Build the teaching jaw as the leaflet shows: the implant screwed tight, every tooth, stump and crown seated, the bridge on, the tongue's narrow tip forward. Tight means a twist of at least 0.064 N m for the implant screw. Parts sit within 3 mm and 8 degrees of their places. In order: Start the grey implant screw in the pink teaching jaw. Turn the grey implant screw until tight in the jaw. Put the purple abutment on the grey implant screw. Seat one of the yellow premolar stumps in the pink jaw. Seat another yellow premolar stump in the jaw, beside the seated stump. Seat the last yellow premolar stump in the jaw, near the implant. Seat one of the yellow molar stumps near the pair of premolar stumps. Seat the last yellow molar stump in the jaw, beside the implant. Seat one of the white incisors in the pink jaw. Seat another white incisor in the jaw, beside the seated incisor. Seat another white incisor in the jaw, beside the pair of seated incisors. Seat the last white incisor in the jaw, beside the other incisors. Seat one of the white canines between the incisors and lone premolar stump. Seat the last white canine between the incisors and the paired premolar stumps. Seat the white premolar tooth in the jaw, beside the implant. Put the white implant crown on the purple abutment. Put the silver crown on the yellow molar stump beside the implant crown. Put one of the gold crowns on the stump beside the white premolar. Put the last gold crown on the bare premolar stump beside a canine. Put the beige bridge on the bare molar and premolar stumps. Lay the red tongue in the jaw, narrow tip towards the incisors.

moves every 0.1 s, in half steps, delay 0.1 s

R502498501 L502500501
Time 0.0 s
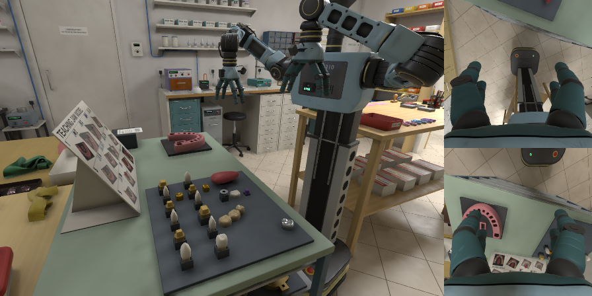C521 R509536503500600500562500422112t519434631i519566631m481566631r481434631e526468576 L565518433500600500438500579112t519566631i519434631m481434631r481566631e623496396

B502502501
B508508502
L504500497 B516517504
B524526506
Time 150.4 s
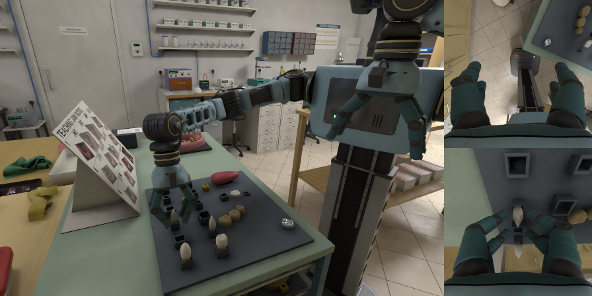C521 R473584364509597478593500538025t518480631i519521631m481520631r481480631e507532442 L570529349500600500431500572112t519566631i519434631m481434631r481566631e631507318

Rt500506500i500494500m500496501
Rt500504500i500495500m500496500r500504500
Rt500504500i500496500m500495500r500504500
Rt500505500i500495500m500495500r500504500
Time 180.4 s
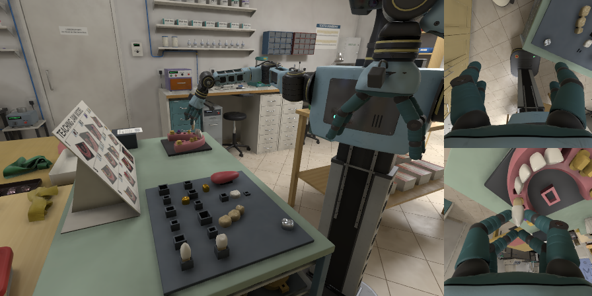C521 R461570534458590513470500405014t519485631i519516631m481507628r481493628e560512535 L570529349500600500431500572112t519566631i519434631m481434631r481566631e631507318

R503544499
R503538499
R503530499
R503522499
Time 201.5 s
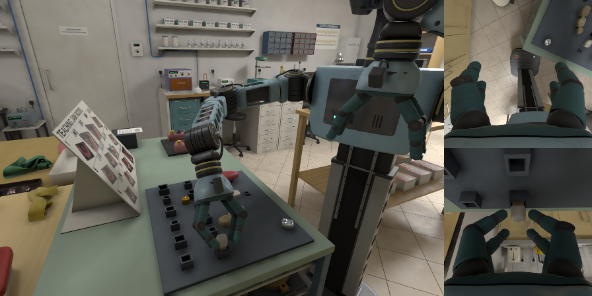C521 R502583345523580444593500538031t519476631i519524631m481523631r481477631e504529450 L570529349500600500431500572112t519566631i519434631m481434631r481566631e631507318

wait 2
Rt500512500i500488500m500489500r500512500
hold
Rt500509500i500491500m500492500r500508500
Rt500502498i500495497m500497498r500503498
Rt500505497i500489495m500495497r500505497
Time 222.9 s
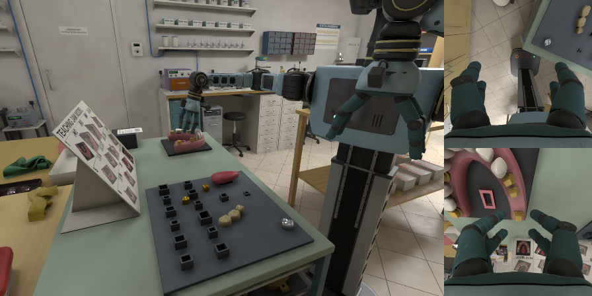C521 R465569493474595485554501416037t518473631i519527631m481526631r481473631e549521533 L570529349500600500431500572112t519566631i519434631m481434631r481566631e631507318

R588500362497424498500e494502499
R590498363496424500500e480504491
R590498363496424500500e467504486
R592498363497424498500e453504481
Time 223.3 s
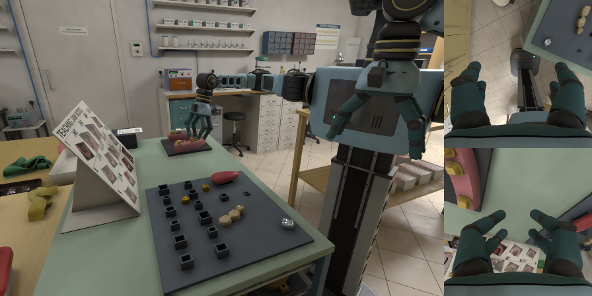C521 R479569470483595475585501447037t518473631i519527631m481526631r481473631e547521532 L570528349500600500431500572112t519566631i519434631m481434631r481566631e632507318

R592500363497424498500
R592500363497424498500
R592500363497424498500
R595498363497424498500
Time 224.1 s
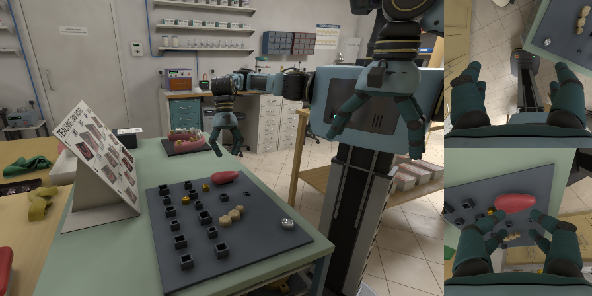C521 R509569424510595470595500531037t518473631i519527631m481526631r481473631e518519513 L570529349500600500431500572112t519566631i519434631m481434631r481566631e631507318

R595498365497420498500e408488353 Le500500500
R596498364497420498500e420488339
R595498365497422498500e439488326
R593500366497430498500e459492324
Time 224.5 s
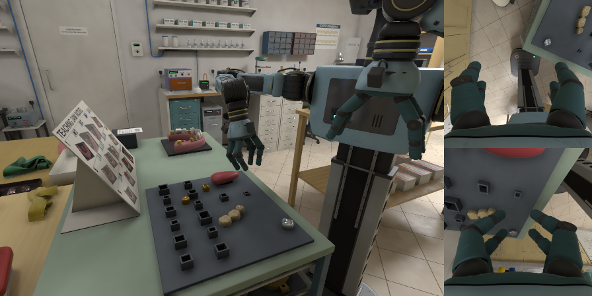C521 R525569402523595477571499570037t518473631i519527631m481526631r481473631e504517487 L570529349500600500431500572112t519566631i519434631m481434631r481566631e632507318

R592504368497440498500e479496324
R585512376497454498500e496504338
R577522387497468498500e510506359
R563534407497482498500e517516383
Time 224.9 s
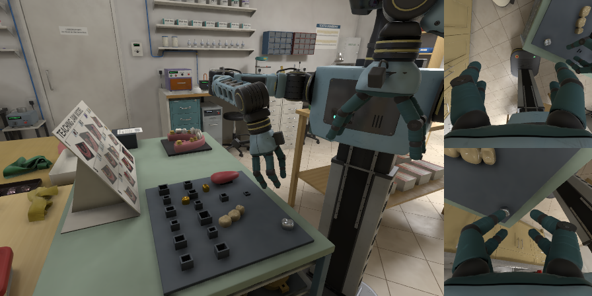C521 R539570380531594486544499590037t518473631i519527631m481526631r481473631e502517459 L570529349500600500431500572112t519566631i519434631m481434631r481566631e632507318

R548544430
R532548454497496501500
R518546476
R509534489
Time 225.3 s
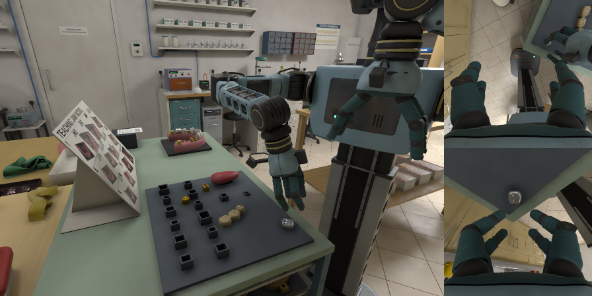C521 R547577369532594488538499593037t518473631i519527631m481526631r481473631e504520447 L570529349500600500431500572112t519566631i519434631m481434631r481566631e632507318

hold
hold
hold
hold
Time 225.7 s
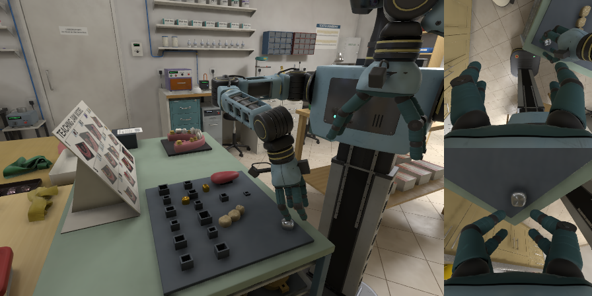C521 R547581368532594487538500593037t518473631i519527631m481526631r481473631e505521446 L570529349500600500431500572112t519566631i519434631m481434631r481566631e632507318

hold
hold
R501500503
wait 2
R501514503
R503528504500498500500
R503542504
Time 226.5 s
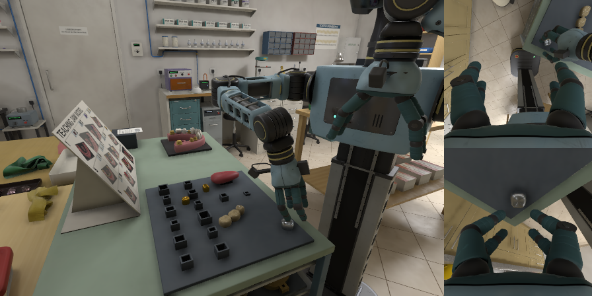C521 R547582368532594487538500593037t518473631i519527631m481526631r481473631e505521447 L570529349500600500431500572112t519566631i519434631m481434631r481566631e632507318

R503546504
R501542503
R501532503
R501518503
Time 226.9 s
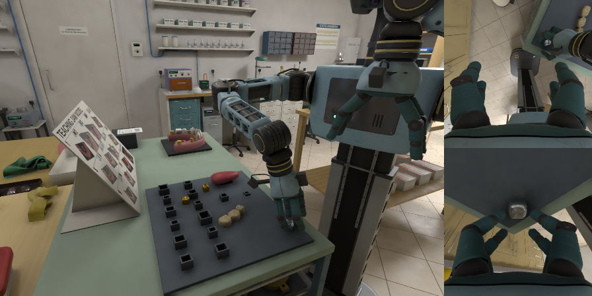C521 R548589368532594488537500593037t518473631i519527631m481526631r481473631e505525446 L570529349500600500431500572112t519566631i519434631m481434631r481566631e632507318

hold
hold
hold
Rt500512500i500488500m500488500r500512500
R501502503
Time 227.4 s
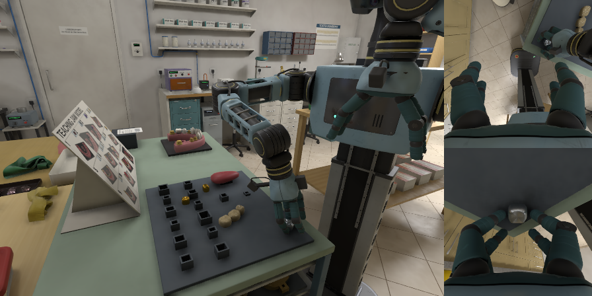C521 R548591368532594487537500593036t518474631i519526631m481526631r481474631e505526446 L570529349500600500431500572112t519566631i519434631m481434631r481566631e632507318

Rt500513500i500487500m500488500r500512500
Rt500502498i500496498m500499499r500501499
Rt500505497i500492496m500498498r500502498
hold
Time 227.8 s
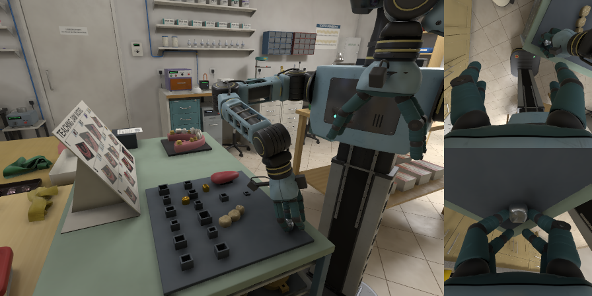C521 R547591368532594487537500593026t518479632i519521632m481515631r481484631e505526446 L571529349500600500431500572112t519566631i519434631m481434631r481566631e632507318

hold
Ri500492498
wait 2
R501492503
R501480503
R501464503
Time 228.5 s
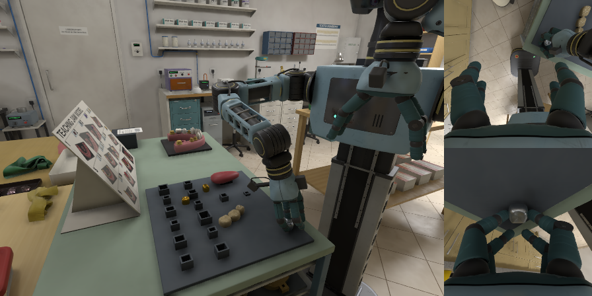C521 R547591368532594488537500593025t518480631i519521631m481514629r481486629e505526446 L570529349500600500431500572112t519566631i519434631m481434631r481566631e632507318

R499452506t500503500i500494499m500502501r500498501
R494442515
R485436526500502500500t500504499
R470438545500506500500m500501500r500499500
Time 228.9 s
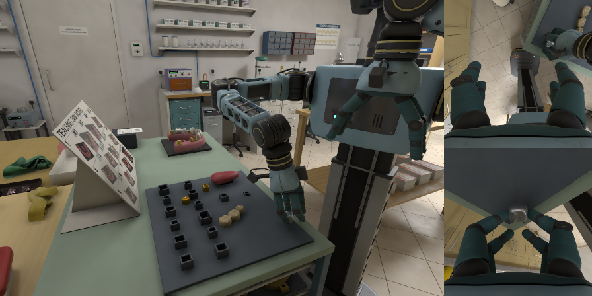C521 R547583369532594487537500593026t518479632i519521631m481515630r481485630e504522449 L570529349500600500431500572112t519566631i519434631m481434631r481566631e632507318

R457442565500510500500
R443454585500518500500
R433468600501528498500
R422482615503542499500i500492498m500499500r500501500
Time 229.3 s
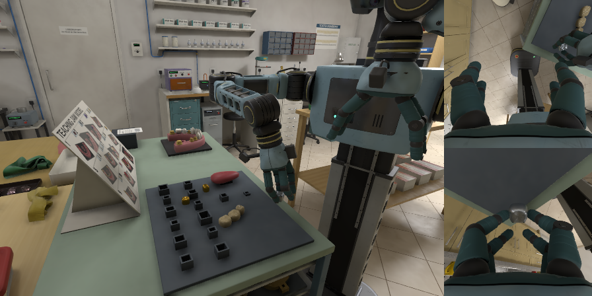C521 R540574378531594485542501591026t518480631i519522632m481516630r481484630e502519460 L570529349500600500431500572112t519566631i519434631m481434631r481566631e632507318

R415492624503556499500m500498499r500502499
R408496632503566499500
R406498636503572499500
R404500636503574499500t500505499
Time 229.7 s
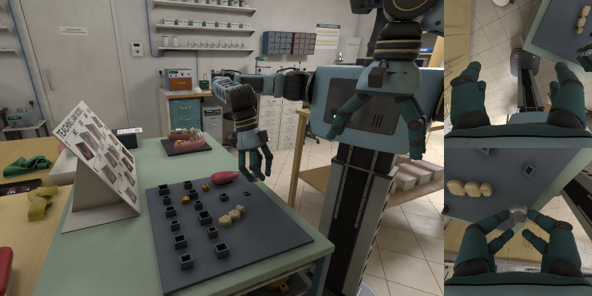C521 R526572398526594477566501575026t518480631i519521631m481514629r481485629e504518487 L570529349500600500431500572112t519566631i519434631m481434631r481566631e632507318

R404500636503576499500
R404502636502576501500
R403500638502574501500e600510608 Le500500500
R403500638502574501500e599514589
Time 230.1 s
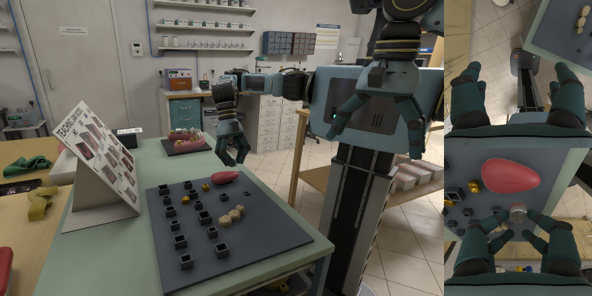C521 R507572423512594467594500534025t518480631i519521631m481514629r481486629e523519517 L570529349500600500431500572112t519566631i519434631m481434631r481566631e632507318

R404500636503574499500
R405502637503574499500
R404500639503574499500
R404500639502574501500e564502533
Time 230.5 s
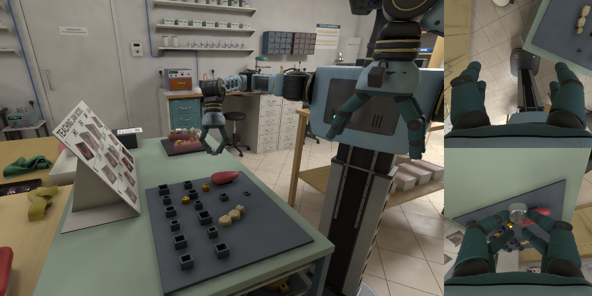C521 R490572446498594465600499493025t518480631i519521631m481514629r481486629e538520528 L570529349500600500431500572112t519566631i519434631m481434631r481566631e632507318

R406498640503572502500e549506523
R406500640503572502500e535508515
R407500638502572501500e522500510
R406500640502574501500e511498504
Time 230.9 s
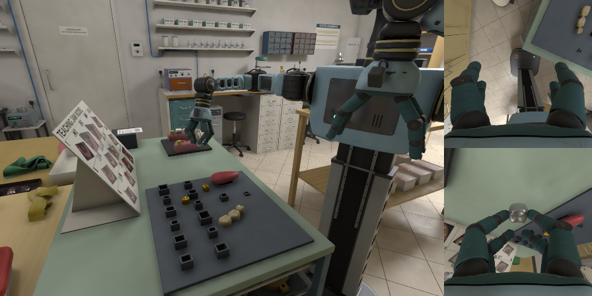C521 R476572466486594468591499457025t518480631i519521631m481514629r481486629e544521531 L570528349500600500431500572112t519566631i519434631m481434631r481566631e632507318

R408498641502574501500e500498500
R410498642503572502500e487496495
R411500640503570502500e480498491
R412500638503562502500e467494486
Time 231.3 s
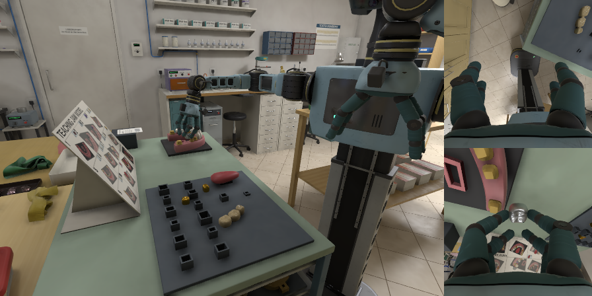C521 R460572490475594477565499424025t518480631i519521631m481514629r481486629e545521531 L570529349500600500431500572112t519566631i519434631m481434631r481566631e632507318

R414498638503552502500e454496479
R419500629503538502500e447498473
R428500618503526502500
R439504597
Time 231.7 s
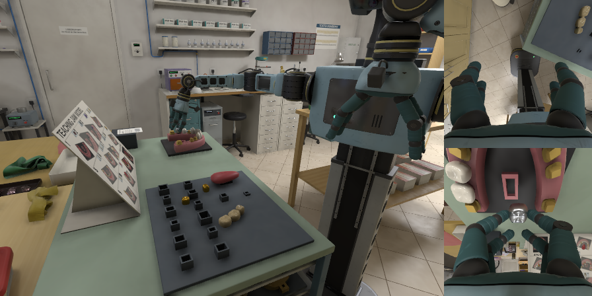C521 R443572515469594486537499407025t518480631i519521631m481514629r481486629e535521527 L570529349500600500431500572112t519566631i519434631m481434631r481566631e632507318

R451506580503508504500
R465508558
R477510542
R489508524
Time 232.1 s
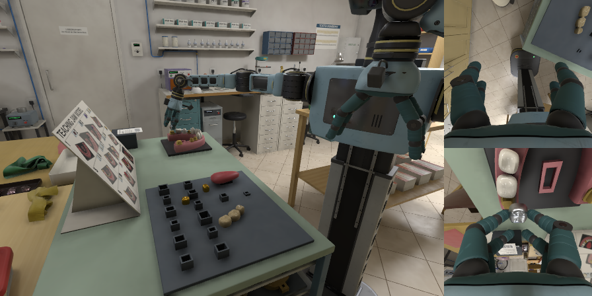C521 R435574528468594488533499406025t518480631i519521631m481514629r481486629e528520522 L570529349500600500431500572112t519566631i519434631m481434631r481566631e632507318

R496502511
Rt500504499i499493498m500501501r500499501
Rt500503499i499494498m500502501r500498501
R503498499i499494498
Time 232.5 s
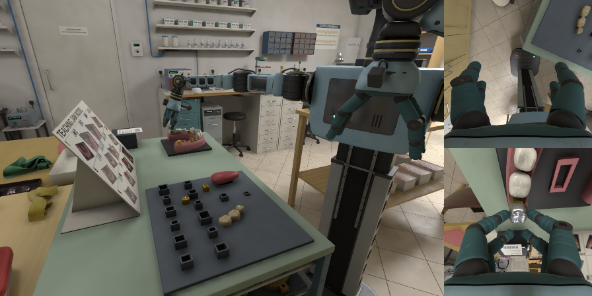C521 R433574530468594489533500405026t518479631i519521631m481515630r481485630e527520521 L570529349500600500431500572112t519566631i519434631m481434631r481566631e632507318

Ri499493498
Ri499494498
hold
R505496498
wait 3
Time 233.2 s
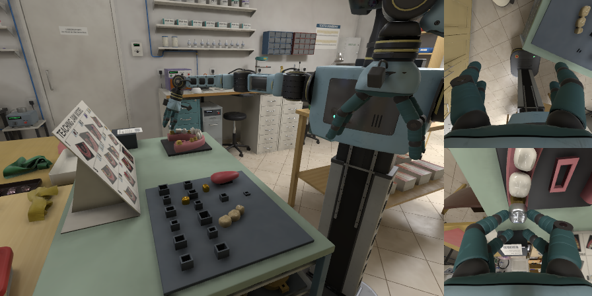C521 R434574530467594489533500405026t518479631i519521631m481516630r481484630e527520521 L570529349500600500431500572112t519566631i519434631m481434631r481566631e632507318

R503506499
R503514499
R503522499
R503524499
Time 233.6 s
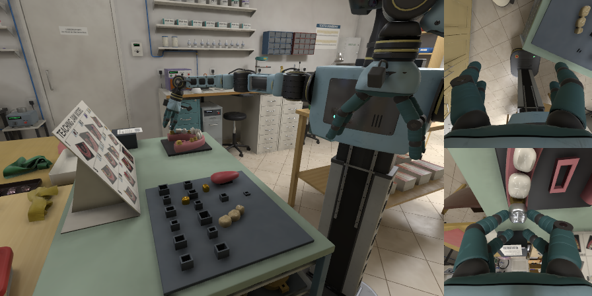C521 R434575530468594489533500405026t518479631i519521631m481516630r481484630e527520521 L570529349500600500431500572112t519566631i519434631m481434631r481566631e632507318

R503522499
R503520499
hold
hold
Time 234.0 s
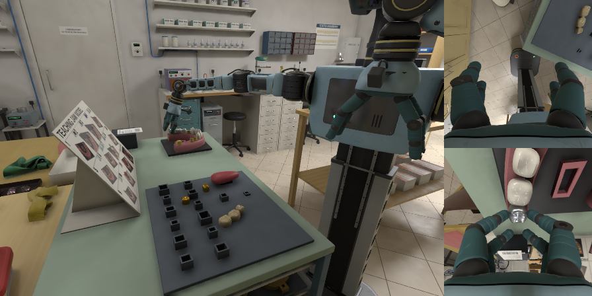C521 R433580530467594489533500405026t518479631i519521631m481516630r481484630e526520521 L570529349500600500431500572112t519566631i519434631m481434631r481566631e632507318

hold
Rt500503499i499496499
Rt500501500i500499500
Rt500499500i500501500m500501500r500499500
Rt500497500i500503500m500504500r500496500
Rt500496500i500504500m500505500r500495500
hold
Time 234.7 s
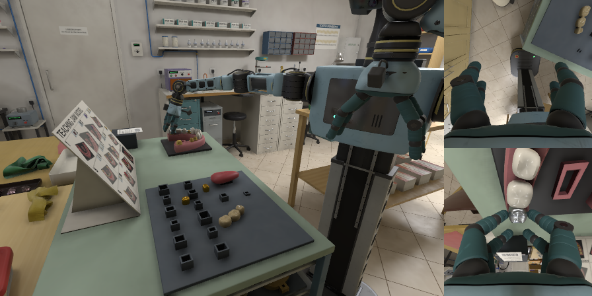C521 R433580530468594489533500405030t518477631i519523631m481518630r481482630e526520521 L570529349500600500431500572112t519566631i519434631m481434631r481566631e632507318

Ri500501500m500505501r500496501
Rm500504501r500496501
R504494500m500504501
R504482500r500497501
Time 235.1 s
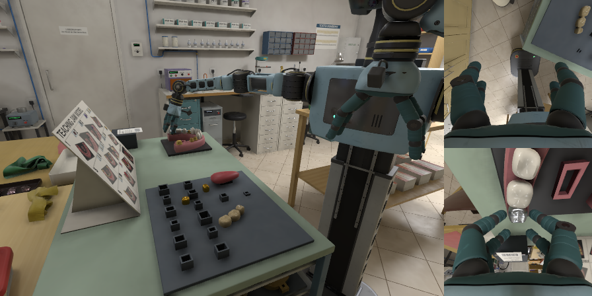C521 R433581530468594489533500405034t518475631i519525631m481522630r481478631e526520521 L570529349500600500431500572112t519566631i519434631m481434631r481566631e632507318

R505466496r500498500
R513452477
R523444451
R538452420e542502528
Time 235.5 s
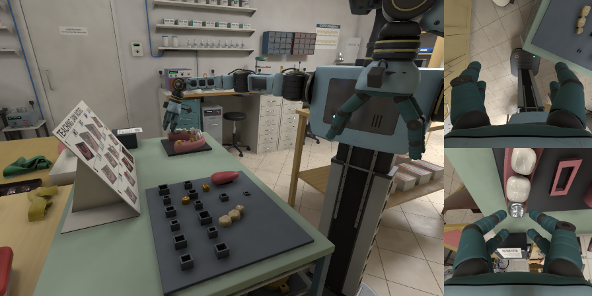C521 R434576529467594489533500405034t518475631i519525631m481524631r481475631e527520521 L570529349500600500431500572112t519566631i519434631m481434631r481566631e632507318

R549464395499498502500e549506532
R556478378498496503500e550506530
R560488371497494505500e544504524
R561494369494494506500
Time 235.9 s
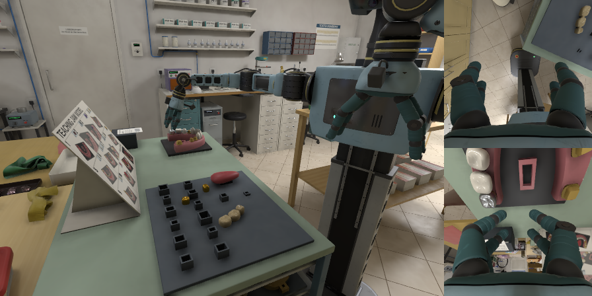C521 R442569511466593489533501406034t518475631i519525631m481524631r481475631e537520528 L570529349500600500431500572112t519566631i519434631m481434631r481566631e632507318

R562498368494494506500
R562498368494492506500
R562498368494492506500e508502502
R562498368494492506500
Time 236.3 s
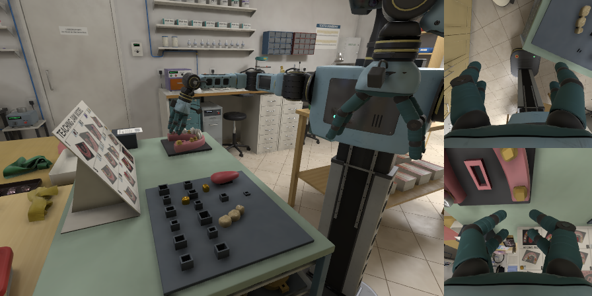C521 R451569489462591487536501407034t518475631i519525631m481524631r481475631e541520530 L570529349500600500431500572112t519566631i519434631m481434631r481566631e632507318

R562498368494492506500
R562500368494492506500
R562500368494492506500
R564500369494492506500e461502476
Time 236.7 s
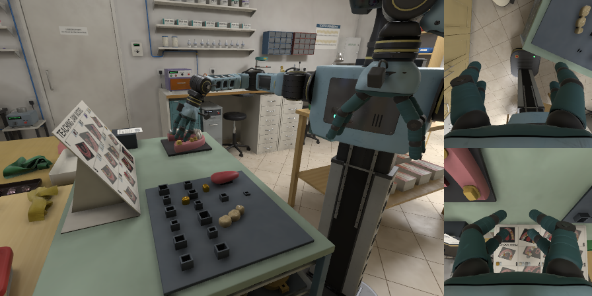C521 R461569467459589483540501408034t518475631i519525631m481524631r481475631e538519529 L570529349500600500431500572112t519566631i519434631m481434631r481566631e632506318

R564498369494494506500
R562498368494494506500
R561498369496494507500
R560502371496492507500
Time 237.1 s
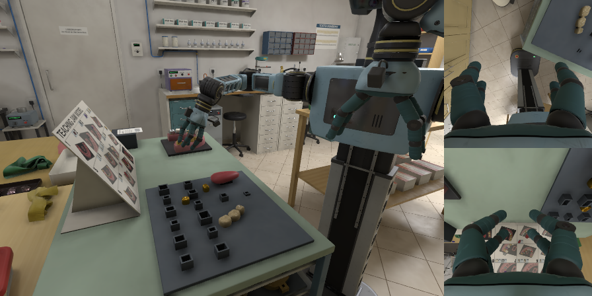C521 R471569444456587480543500410034t518475631i519525631m481524631r481475631e529519523 L570529349500600500431500572112t519566631i519434631m481434631r481566631e632507318

R560504371496492507500
R559514377
R554524386496496503500
R544536408
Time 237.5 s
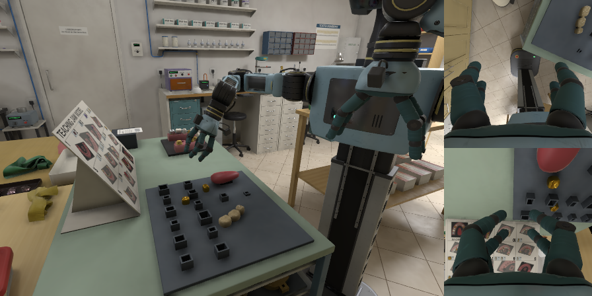C521 R479570425454586477546501411034t518475631i519525631m481524631r481475631e519519513 L570529349500600500431500572112t519566631i519434631m481434631r481566631e632507318

R533544432
R522546460
R513538480499498502500
R508524493
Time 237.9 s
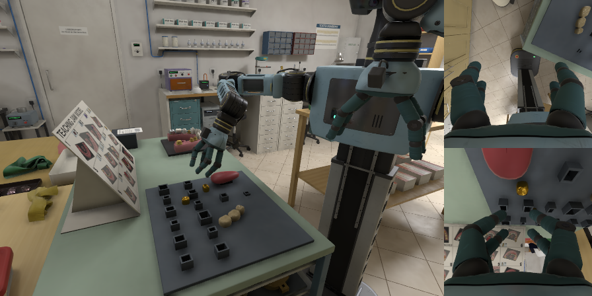C521 R485577412454585476546500411034t518475631i519525631m481524631r481475631e510521501 L570529349500600500431500572112t519566631i519434631m481434631r481566631e632507318

hold
hold
R502500501
hold
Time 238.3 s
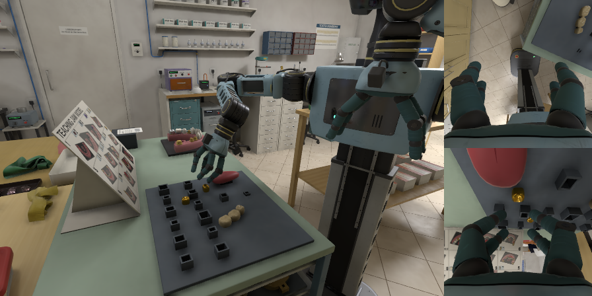C521 R486580411453585475547500412034t518475631i519525631m481524631r481475631e510522500 L570529349500600500431500572112t519566631i519434631m481434631r481566631e632507318

hold
hold
hold
R501498503
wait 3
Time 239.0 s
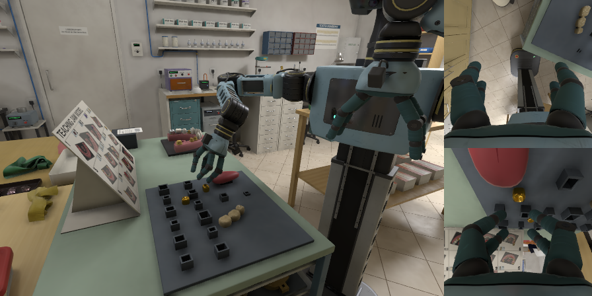C521 R485580411453585475547500412034t518475631i519525631m481524631r481475631e510522501 L570529349500600500431500572112t519566631i519434631m481434631r481566631e632507318

hold
R503512499
R504526497
R505540498e493504487
R505544498
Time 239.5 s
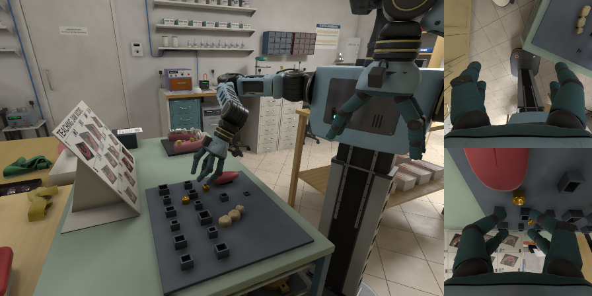C521 R486584411453585476547500412034t518475631i519525631m481524631r481475631e509523500 L570529349500600500431500572112t519566631i519434631m481434631r481566631e632507318

R504540500
R504530500
R502518501
hold
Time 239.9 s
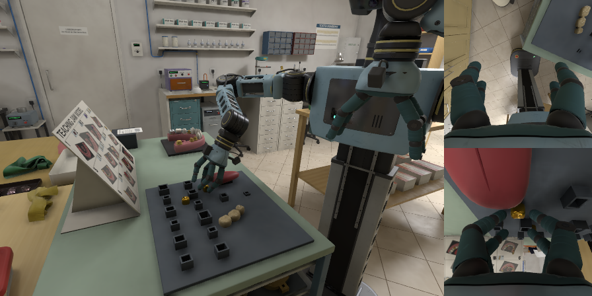C521 R486589411453585476547500412034t518475631i519525631m481524631r481475631e509523499 L570529349500600500431500572112t519566631i519434631m481434631r481566631e632507318

hold
hold
hold
Rt500513500i500488500m500488500r500511500
hold
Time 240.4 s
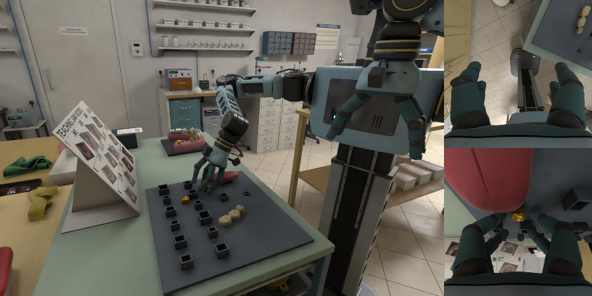C521 R486590411453585475547500412033t518475631i519525631m481524631r481475631e509524498 L570529349500600500431500572112t519566631i519434631m481434631r481566631e632507318

R503496499t500512500i500488500m500488500r500511500
Rt500500499i500500499m500495500r500505500
R503498499m500497500r500505500
Rt500507498i500490497m500497499r500503499
